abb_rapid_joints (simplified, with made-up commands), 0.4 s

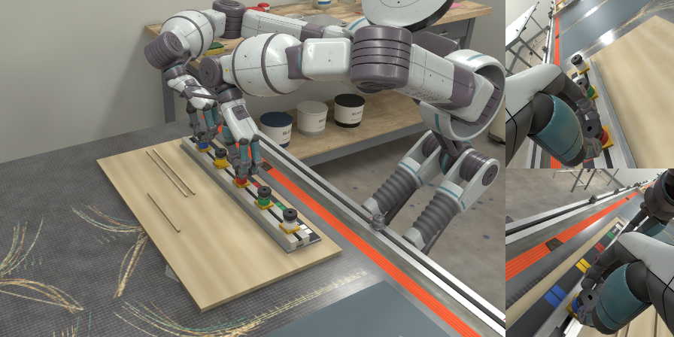R joints 139 56 -96 98 132 -75 -66, 691 -206 93, -1 4 -100, -25 97 4, 24, tips 22 36 153, 33 81 154, 9 79 154. L joints 155 13 -115 96 109 -110 167, 692 13 92, -1 4 -100, 7 -100 -4, 24, tips 20 -34 153, 34 -79 155, 9 -78 154. Torso joints 268. Base. Camera 1296 1041 806, -45 -73 -52, -85 52 1
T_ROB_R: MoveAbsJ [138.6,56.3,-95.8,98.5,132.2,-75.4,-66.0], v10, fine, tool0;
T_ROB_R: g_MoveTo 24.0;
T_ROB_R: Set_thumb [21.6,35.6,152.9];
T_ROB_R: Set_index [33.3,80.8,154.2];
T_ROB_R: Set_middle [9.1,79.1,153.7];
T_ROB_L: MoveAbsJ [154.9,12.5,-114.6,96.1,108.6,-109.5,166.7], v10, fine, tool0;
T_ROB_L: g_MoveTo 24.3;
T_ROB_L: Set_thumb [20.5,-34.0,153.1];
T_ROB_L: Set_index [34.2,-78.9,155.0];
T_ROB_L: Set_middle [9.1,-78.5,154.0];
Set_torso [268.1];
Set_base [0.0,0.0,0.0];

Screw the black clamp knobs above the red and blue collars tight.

T_ROB_R: MoveAbsJ [141.4,61.8,-98.3,106.7,122.3,-61.4,-40.8], v100, fine, tool0;
T_ROB_R: g_MoveTo 9.1;
T_ROB_R: Set_thumb [22.4,51.7,148.8];
T_ROB_R: Set_index [32.4,71.7,152.2];
T_ROB_R: Set_middle [8.1,72.2,151.8];
T_ROB_L: MoveAbsJ [156.4,16.4,-113.6,106.0,94.4,-103.2,148.1], v100, fine, tool0;
T_ROB_L: g_MoveTo 9.6;
T_ROB_L: Set_thumb [22.5,-47.6,150.3];
T_ROB_L: Set_index [32.9,-70.9,152.9];
T_ROB_L: Set_middle [8.7,-74.2,152.8];
Set_torso [269.0];
Set_base [0.1,-0.1,0.0];
